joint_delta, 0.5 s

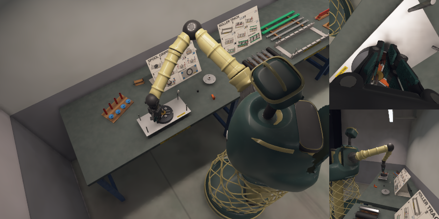R joints 119 38 45 115 -79 -58 -6, 661 -164 958, 0 -1 -100, 95 -32 1, 13. Torso joints 703. Base. Camera 321 598 2289, 19 -53 -83, -98 -18 -11

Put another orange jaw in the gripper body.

R501500499501499501502514 B500500500
